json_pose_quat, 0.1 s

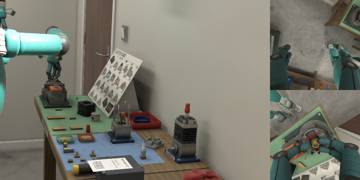R 461 105 109, 1 -1 -100, 78 63 1, 19, tips 0 -19 129, 12 18 130, -12 18 131. L 308 407 303, 0 0 -100, 0 -100 0, 126, tips 0 75 145, 12 -74 147, -12 -74 147. Base. Camera -516 -1712 544, 63 75 -22, 77 -63 6
{"right": {"position": [0.461, 0.105, 0.109], "rotation": [0.008, 0.430, 0.903, 0.001], "gripper": 0.019, "thumb": [0.000, -0.019, 0.129], "index": [0.012, 0.018, 0.130], "middle": [-0.012, 0.018, 0.131]}, "left": {"position": [0.308, 0.407, 0.303], "rotation": [0.000, -1.000, 0.000, 0.000], "gripper": 0.126, "thumb": [0.000, 0.075, 0.145], "index": [0.012, -0.074, 0.147], "middle": [-0.012, -0.074, 0.147]}, "base": [0.000, 0.000, 0.000]}

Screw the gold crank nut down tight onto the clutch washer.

{"right": {"rotation": [0.007, 0.186, 0.983, -0.002], "thumb": [0.000, -0.018, 0.129], "index": [0.012, 0.018, 0.131], "middle": [-0.012, 0.017, 0.131]}}
